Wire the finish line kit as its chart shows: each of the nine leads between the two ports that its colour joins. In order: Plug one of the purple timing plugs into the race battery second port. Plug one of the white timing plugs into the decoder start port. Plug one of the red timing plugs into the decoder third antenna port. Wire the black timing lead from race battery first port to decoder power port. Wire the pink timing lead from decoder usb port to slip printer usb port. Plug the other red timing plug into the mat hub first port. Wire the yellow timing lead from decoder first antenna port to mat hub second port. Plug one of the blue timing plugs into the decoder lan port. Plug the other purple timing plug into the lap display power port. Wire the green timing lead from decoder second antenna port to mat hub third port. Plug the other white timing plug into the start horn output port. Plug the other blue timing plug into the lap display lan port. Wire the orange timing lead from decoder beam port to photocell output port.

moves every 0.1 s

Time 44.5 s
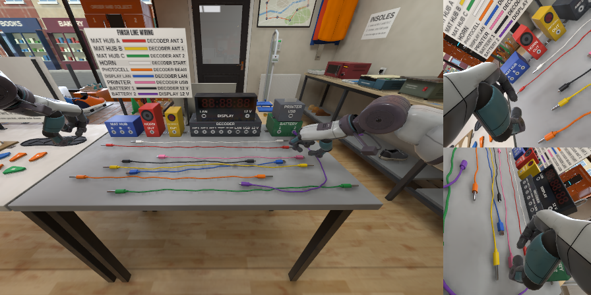C533 R584582373514592536417491554007t524539633i526578635m509554593e665546251 L376561360474596510499510401006t524460633i526423635m509446593e329533233 E500533

R498476526500506500500
R497475535500510500500
R495483545500514500500
R495493552500516499500e476498545
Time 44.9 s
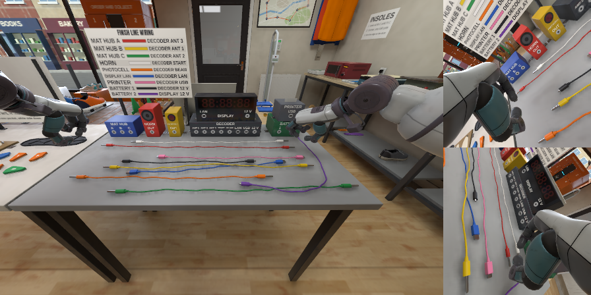C533 R583572386517593533425491565007t524539633i526578635m509554593e659544263 L376561360474596510499510401006t524460633i526423635m509446593e329533233 E500533

R495506554501514499500e476501541
R496515551501512499500e476505537
R497522545501510499500e478508531 L500500500
R498521540501508499500e480508526
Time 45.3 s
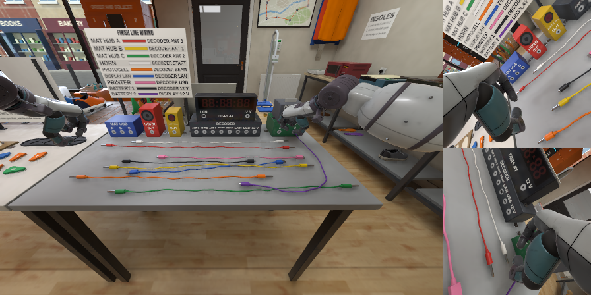C533 R581577407523593529437492578007t524539633i526578635m509554593e649545280 L376561360474596510499510400006t524460633i526423635m509446593e329533233 E500533

R499518530e484507520
R500514520e490506512
R501507510e495503506
hold
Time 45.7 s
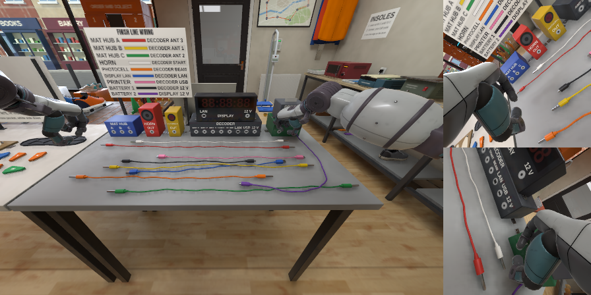C533 R581583417525593528440492580007t524539633i526578635m509554593e644547286 L376561360474596510499510401006t524460633i526423635m509446593e329533233 E500533

R500500500
hold
R500501500501501499500t500498500i499502500
R499505498504504495500t500497500
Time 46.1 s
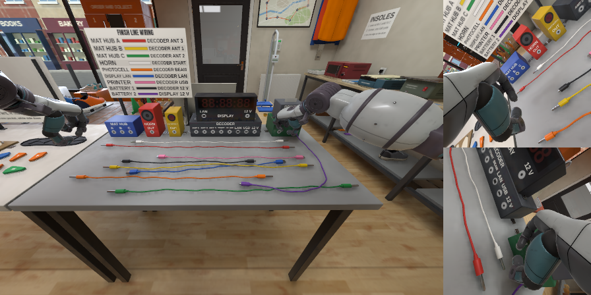C533 R581583417526592529441492580007t524539633i526578635m509554593e644547286 L376561360474596510499510401006t524460633i526423635m509446593e329533233 E500533

R498508497507506490500
R497511496508507488500i500501500
R496513498508508487500
R497516499508508487500
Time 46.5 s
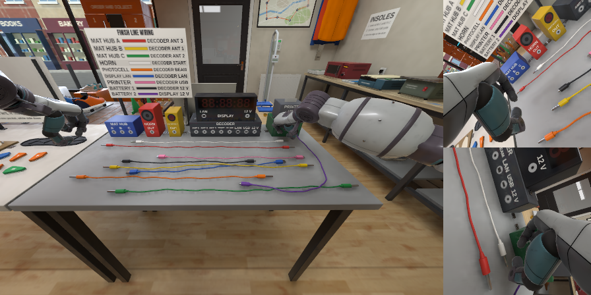C533 R581586416542584534448492585011t524536633i526580635m509554593e643549287 L376561360474596510499510401006t524460633i526423635m509446593e329533233 E500533

R497517501508507487500
R498518502506505491500
R497517502503503495500e494507505
R499511498501507498500t500502499i500498499m500500499e494502506
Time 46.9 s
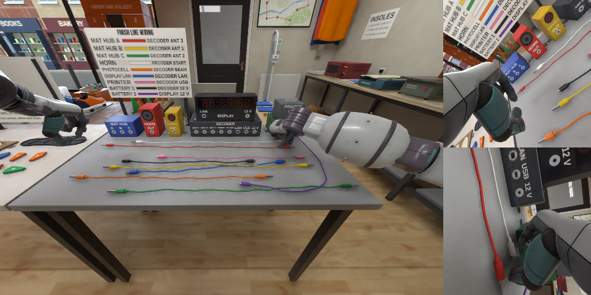C533 R581594417555575537453491588011t524536633i526580635m509554593e640553289 L376561360474596510499510401006t524460633i526423635m509446593e329533233 E500533

R498503494501511499500t500501500i500498500m500500499
R496500492500514500500t500502500i500498500
R495499493500514500500t501504499i501496499m500500497
R496500493500515500500t501508498i501493497m500500496
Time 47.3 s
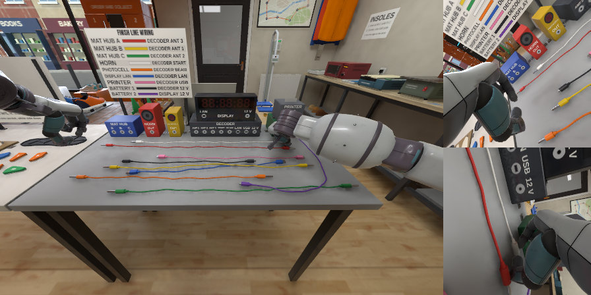C533 R580594414561575527470490595007t524538632i526578635m509554591e637554293 L376561360474596510499510401006t524460633i526423635m509446593e330533233 E500533

R497500492500515499500m500500496
R498500492499515499500t499498502i499502502m500500503
R497500492499514499500t499495502m500500503e485500513
R497500492499514500500t499494502i499504502e485498513
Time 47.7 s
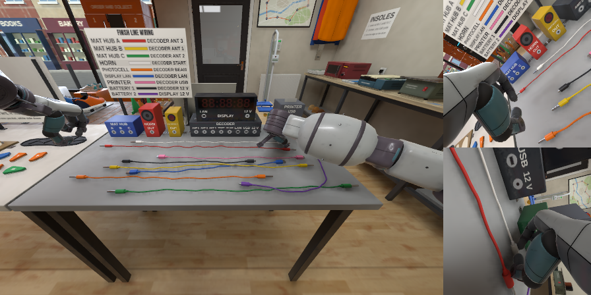C533 R579594410565574513490490599004t524541633i526576635m509554591e631555298 L376561360474596510499510401006t524460633i526423635m509446593e329533233 E500533

R496500493500514500500t500497501m500500502
R498500499500509499500i500501500
R499500506t501500500
R500500509
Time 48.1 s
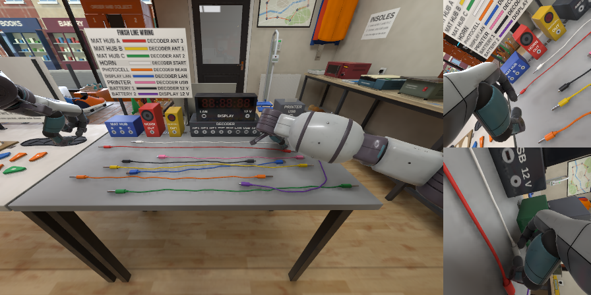C533 R578594409567574505503490599008t524538634i526578636m509554593e626555302 L376561360474596510499510401006t524460633i526423635m509446593e330533233 E500533

R500500509
R500500508t500501500
R500500508i500499500
R500504505
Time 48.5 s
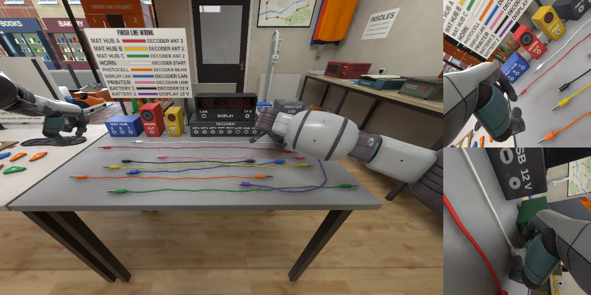C533 R578594413567574505503491600007t524539633i526578636m509554593e624556304 L376561360474596510499510401006t524460633i526423635m509446593e329533233 E500533

R500507502
R500507500
R500505500
hold
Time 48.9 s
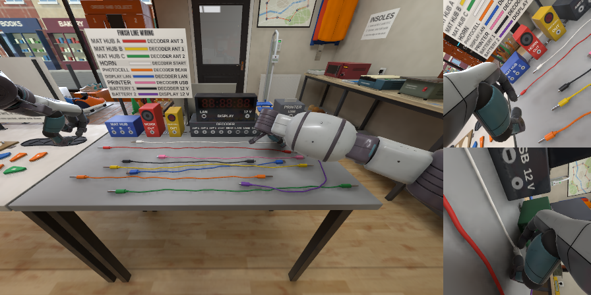C533 R578596413567574505503490599006t523539633i526577636m509554593e624557304 L376561360474596510499510401006t524460633i526423635m509446593e329533233 E500533

hold
Ri500498500
Rt501504501i501495500
hold
R501505500t501504500i501494499
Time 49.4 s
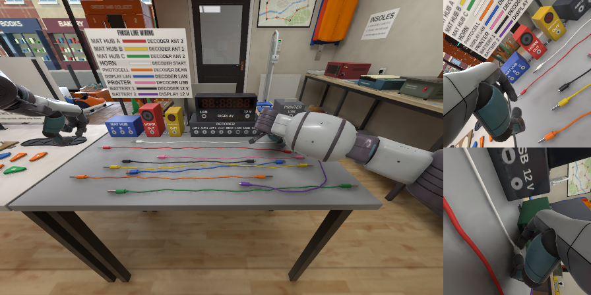C533 R578596413567574505503490599002t523543633i527575636m509554593e624557304 L376561360474596510499510401006t524460633i526423635m509446593e330533233 E500533

Rt501503500i501494500
Rt501503500
R501505499499500500500t501501499i501497499m500500499
R501506499t501506496i501493495m500500497
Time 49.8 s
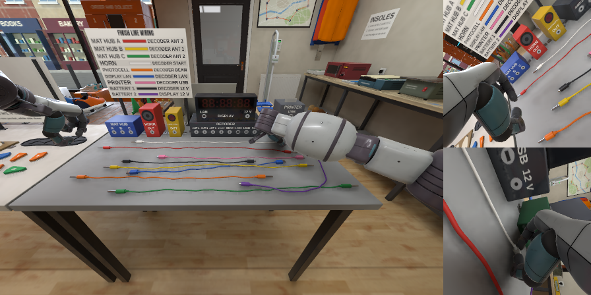C533 R578596413567574505503490599000t524544633i527573636m509554593e624557304 L376561360474596510499510401006t524460633i526423635m509446593e330533233 E500533

Rt502511494i502488493m500499496
Rt502512494i502488494m500500496
Ri502487494m500500496
Rt502512494m500500496
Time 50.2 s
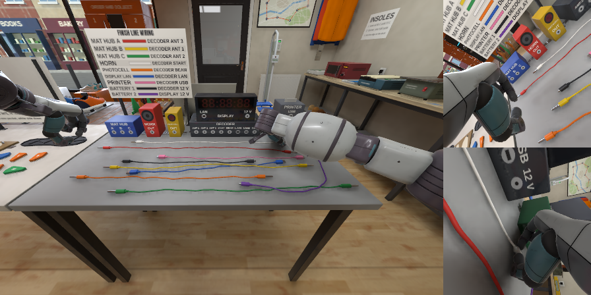C533 R578596413567575505503490599000t524544633i527573635m509554587e624557304 L376561360474596510499510401006t524460633i526423635m509446593e330533233 E500533

Rm500500496
Rt502513494m500500496
hold
R500504499m500500496
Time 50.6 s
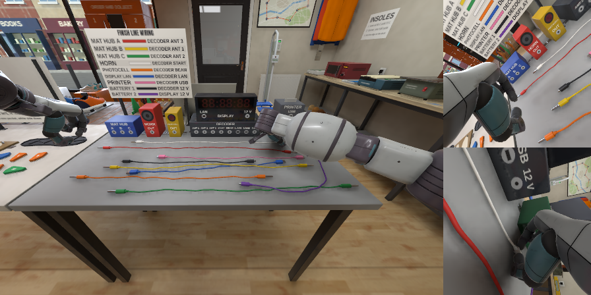C533 R578596413567575505503490599000t523544633i527573635m509554583e624557304 L376561360474596510499510401006t524460633i526423635m509446593e330533233 E500533

R500501500
R501495499
R501486496i503486493m500502498e503492499
R500478492500499500500t502509495i502490495e506486498
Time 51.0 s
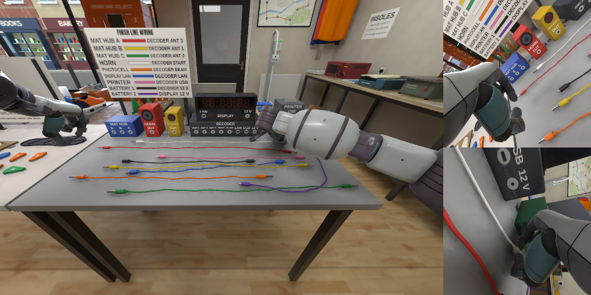C533 R578592412567574505503491600000t523544633i527572636m509555579e624555303 L376561360474596510499510401006t524460633i526423635m509446593e329533233 E500533

R498475489500495500500t502505497i501494497
R498477488499489499500
R499479489499484499500
R499481490499482500500t501507497i501493497
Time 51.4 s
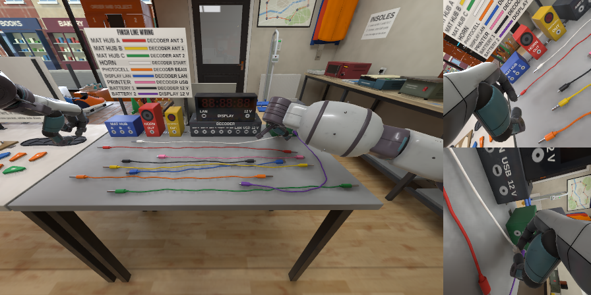C533 R577582408566573516485491599000t524543633i527572635m509556579e631550299 L376561360474596510499510401006t524460633i526423635m509446593e329533233 E500533

R499483489499482500500t501509496i501492496
R497484489498482500500t502510495i502490495
R494485490499481500500t502511494i502489494e520491480
R491485491499481500500t502513494i502488494e518490482
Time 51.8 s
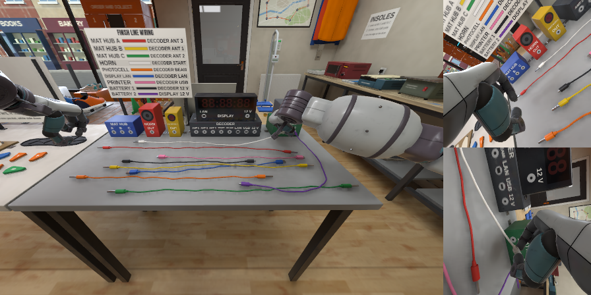C533 R575576404560573532460493591000t524544633i527572635m509556579e640547291 L376561360474596510499510401006t524460633i526423635m509446593e329533233 E500533

R484487492499481500500t502513493i502487493e511492488
R476490493498481500500t502514493
R466491496499481500500i503487493
R459493497499481500500
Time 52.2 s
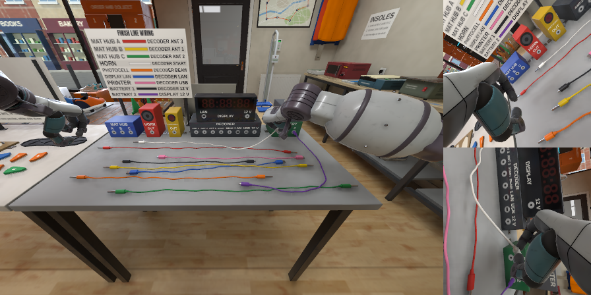C533 R563572402550573546436495577000t523544633i527572636m509556579e643545288 L376561360474596510499510401006t524460633i526423635m509446593e329533233 E500533

R452494498499482500500e491496511
R449496499499483500500e485495516
R447498500499484500500e480497520
R446499501499485500500e478499521
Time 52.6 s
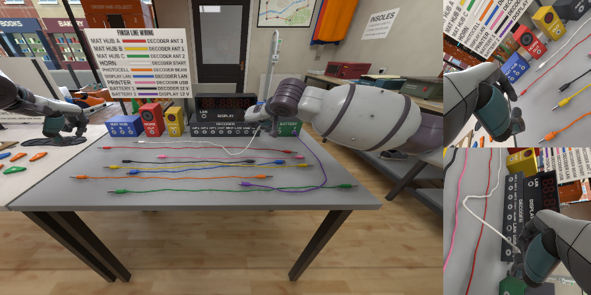C533 R541569402539573556420497559000t524544633i529572636m509556579e637543294 L376561360474596510499510401006t524460633i526423635m509446593e329533233 E500533

R447501502499486500500e476500522
R447500504499485500500t503512494i501488494e476500521
R448502506499484500500t502511495i500489495e474500521
R449502508499483500500i500488494e474500520
